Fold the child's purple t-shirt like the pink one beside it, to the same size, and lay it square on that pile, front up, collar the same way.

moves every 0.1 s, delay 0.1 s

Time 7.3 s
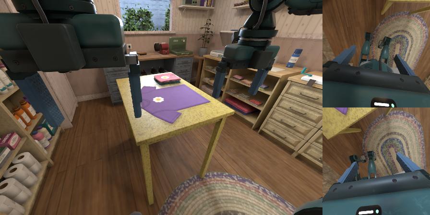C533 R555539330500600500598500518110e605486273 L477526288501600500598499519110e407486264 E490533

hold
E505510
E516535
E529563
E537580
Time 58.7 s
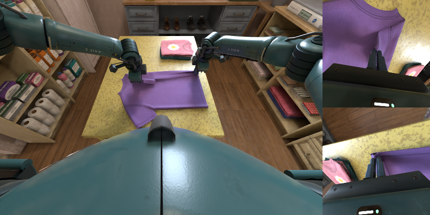C555 R552613391500594535500535406005e588537311 L473606367500593536500464593004e417521311 E500556

R500501498 L501511494499500500500
R500501498 L501509495
L501509495499500500500
hold
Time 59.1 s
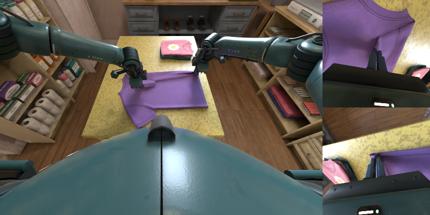C555 R552614390500594534500534406005e588537311 L473611364500594535500465594004e418523311 E500556

hold
hold
hold
R500500498499500500504 L500500499498500500504
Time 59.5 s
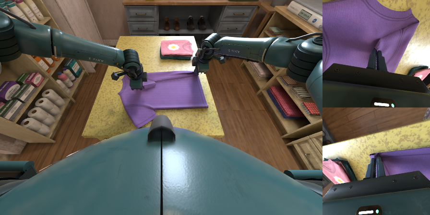C555 R552614390500594534500534406005e588537311 L474613364500594535500465594004e418524312 E500556

R500500497497500500508 L500500497497500500509
R500500497497500500500 L500500497497500500500
R500500497497500500507 L500500497497500500507
R500500497497500500500 L500500497497500500500
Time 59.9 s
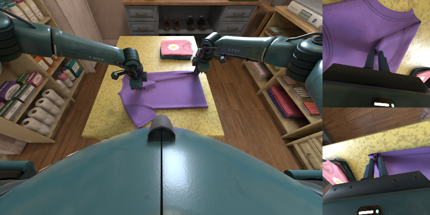C555 R552614389500595531500531405017e588537311 L474613363500595531500469595017e418524312 E500556

R500500497497500500507 L500499497497500500506
R500500496497500500500 L499499497497500500500
R500500496497500500506 L500500497497500500507
R500499497497500500500 L500500497497500500500
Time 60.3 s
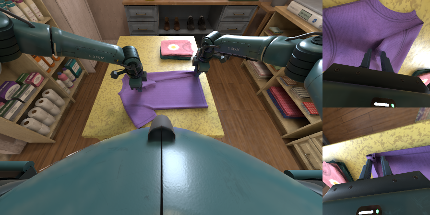C555 R552614388500596527500527404031e588537311 L473612361500596526500474596031e418524312 E500556

R499500497497500500507 L500500496497500500506
R499500497497500500500 L500500497497500500500
R500500497497500500500 L500500497497500500500
hold
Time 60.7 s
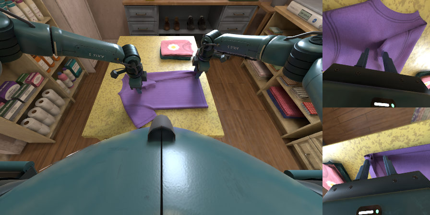C555 R552614386500598522500522402040e587538311 L474612360500598522500478598040e418524312 E500556

hold
hold
R500495498499500500500e500492500 L500495498499500500500
R500489495498500500500e502489500 L500489495498500500500
R500486493498500500500e505492499 L500487493498500500500
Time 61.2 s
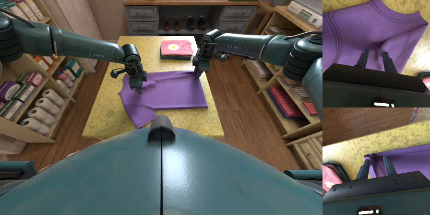C556 R552614386500598521500521402040e586537311 L474612359500598520500480598040e417524311 E500556

R501488491497500499500e506492497 L500488491498500500500
R501487490497500500500 L500488489497500500500
R501488487497500500500 L499488487497500500500
R501489483497500500500 L501489483497500500500
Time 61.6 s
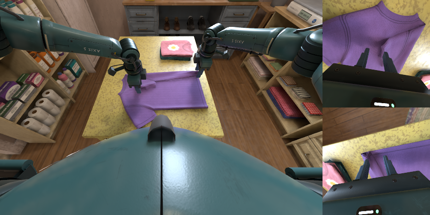C555 R552608382500599517500517401040e589533311 L474607355500599517500483599040e416521310 E500556

R500489480496500500500 L502489480496500500500
R501490477496500500500 L501489478496500500500
R501491475496499500494 L501491476496500500494e497490496
R502494473496497499500 L502494475496497500500
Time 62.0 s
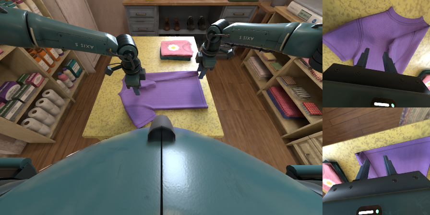C555 R552603373500599512500512401040e595529308 L474602346501599512500488599040e413518308 E500556

R502496473496495499500 L502496474496495500500
R501499473496497500500 L501499474496496500500
R501502472496499500500 L501502474496499500500
R501503472496500500500 L502503474496500500500
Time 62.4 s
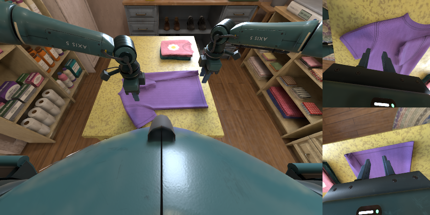C555 R553601361500600506505506400034e601527304 L475599335500600506495494600034e411514307 E500556

R501504472497500500500 L501504474497500500500
R501505475497500500500 L501505476497500500500
R501505478e508497493 L501506478
R501507482 L501507482e500499500
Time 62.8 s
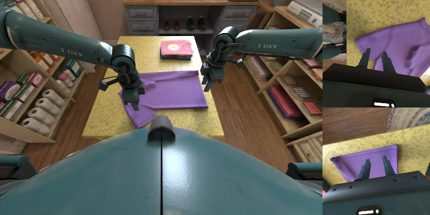C555 R553602349500600502505502400034e607527300 L476601324500600501495499600034e410515306 E500556

R501508485499500500500 L500508485499500500500
R501510488 L501511488
R501513490 L501513490
R500513492 L500513492
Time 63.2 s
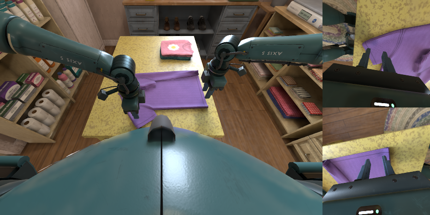C555 R554606342500600501505501400034e609526298 L476605317500600500495500600034e410516307 E500556

R500511495 L500512493
R500506497 L500507496
hold
hold
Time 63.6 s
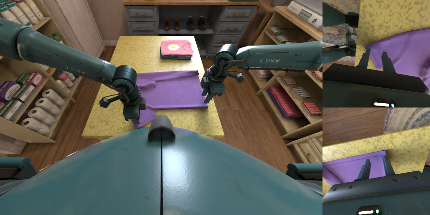C555 R554610339500600500505500400034e610528297 L476610314500600500495500600034e411518308 E500556

hold
R500503500 L500502500
R500505500 L500504500
R499506499 L501506499
R499507499 L501507498
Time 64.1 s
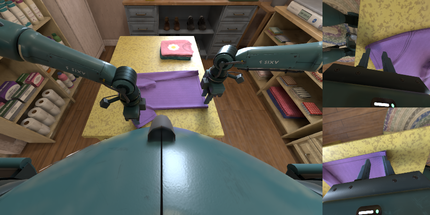C555 R554611339500600500505500400034e610529297 L476610314500600500495500600034e411519308 E500556

R499508498 L500507498
R500508499 L500507499
R500508499 L501508499
R499507499 L501507498
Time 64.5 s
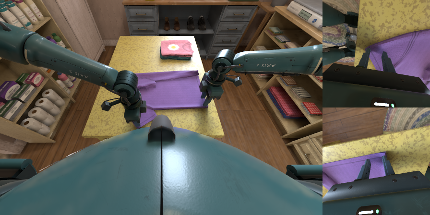C555 R554615339500600500505500400034e609531298 L476614313500600500495500600034e412521309 E500556

R499506499 L500506498
R500505499 L500505499
hold
hold
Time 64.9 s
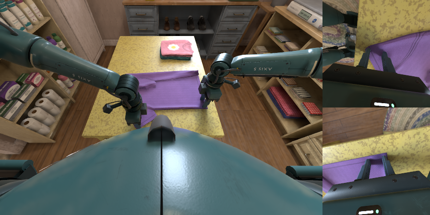C555 R553617338500600500505500400034e609532298 L476616313500600500495500600034e412522309 E500556

R500501500500500500496 L500502500500500500497
R500501501500500500493 L500502501500500500493
R500501502 L500502502
R500501503500500500496 L500502502500500500497
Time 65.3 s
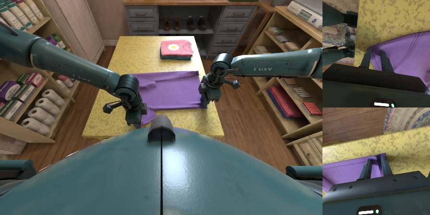C555 R553617338500600501505501400027e609532298 L477616313500600500495500600027e412522309 E500556

L500502503
R500501502499500500496 L500502503500500500496
R500501503
R500501503500500500497 L499502502500500500496
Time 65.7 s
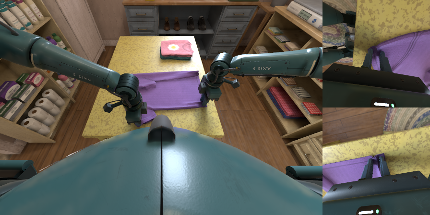C555 R553617339500600500505500400019e608532299 L477616314500600500495500600020e412522309 E500556

L499502503
R499501502500500500496 L499502503500500500496
R499501503 L500502503
R500501503500500500494 L500502503500500500494
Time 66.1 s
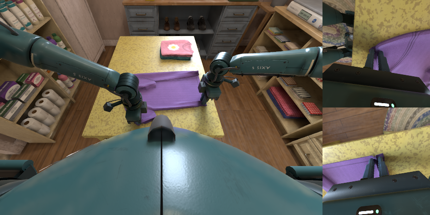C555 R553617340500600500505500400013e608532299 L476616315500600500495500600013e412523309 E500556

R500501503500500500494 L499502503500500501494
R500501503 L499502503
R500501502500500500495 L499502503500500500495
hold
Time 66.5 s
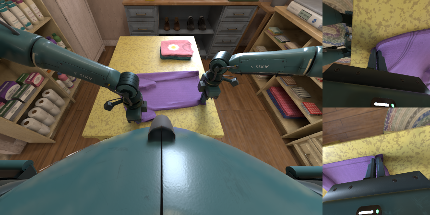C555 R553617341500600500505500400005e607532300 L476616316500600500495500600004e413523310 E500556

hold
hold
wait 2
R500501500500500500510 L500502500500500500510
R500501498500500500509 L500502499
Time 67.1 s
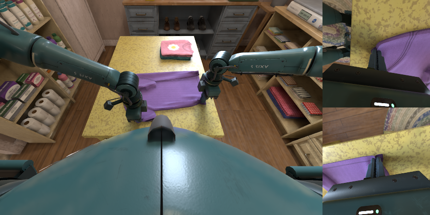C555 R553617341500600500505500400004e607532300 L476616316500600500495500600004e412523309 E500556

R501501497 L500502497
R501501497500500500506 L500502496500500500506
R500501498
R500501498500500500508 L499502497500500501506
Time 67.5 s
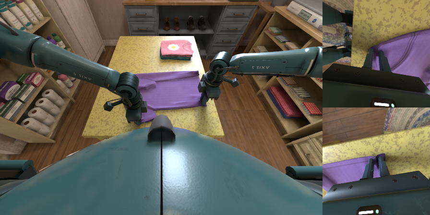C555 R553617340500600500505500400018e608532299 L477616315501600500495500600018e412523309 E500556

R500501498 L499502496
R500501497500500500506 L500502497499500500506
R500501497 L500501497
R500501497500500500506 L500501497500500500507e503496501
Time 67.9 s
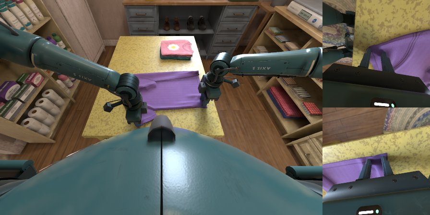C555 R553617339500600500505500400030e608532299 L477616314500600500495500600029e412523309 E500556

R500501497 L500502497e503496501
R500501498 L500501497e500501500
Le500501500
R500501499
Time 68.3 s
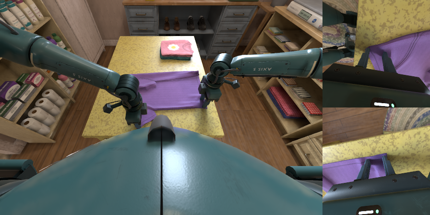C555 R553618338500600501505500400035e609532298 L477616313500600500495500600036e413522309 E500556

hold
hold
hold
R501498500 L500498500
R501495500500500500510 L500496500500500500509
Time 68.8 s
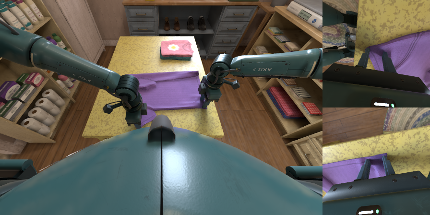C555 R553618338500600500505500400035e609532298 L477616313500600500495500600036e413522309 E500556

R500494500 L500495500
R499496500 L500496500
R499498501 L499499502
R500500502 L499501503
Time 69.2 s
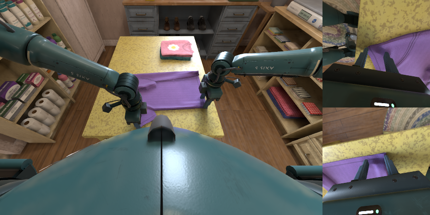C555 R553616338500600500505500400045e610531298 L477614313500600500495500600045e413521309 E500556

R500501501
R500503500 L500502500
R500504500 L500504500
R500504500 L500505500
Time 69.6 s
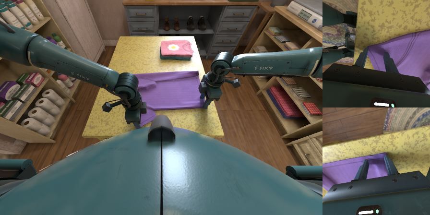C555 R553617338500600500505500400045e609532298 L476615313500600500495500600045e412521309 E500556

R500504500 L500504500
R500504500 L500503500
hold
hold
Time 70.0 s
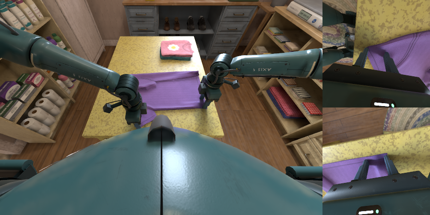C555 R553618339500600501505501400045e609532299 L476616314500600500495500600045e413522309 E500556

R500502500500500500495 L500502500499500500495
hold
L500502500500500500500
R500501500499500500497
hold
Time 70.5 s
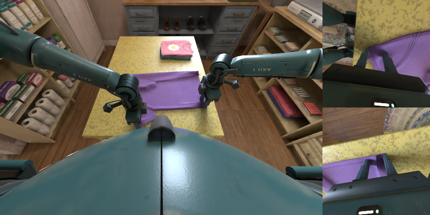C555 R553618339500600501505501400041e609532299 L476616314500600500495500600040e413522309 E500556

R500502500500500500500
hold
hold
hold
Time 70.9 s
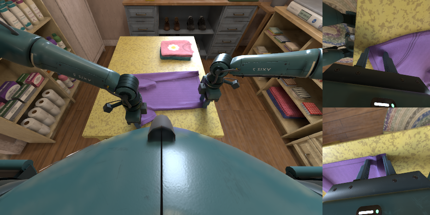C555 R553618338500600500505500400038e609532299 L476616314500600500495500600040e413522309 E500556

R501501500500500500503
hold
hold
R500502500500500500497
hold
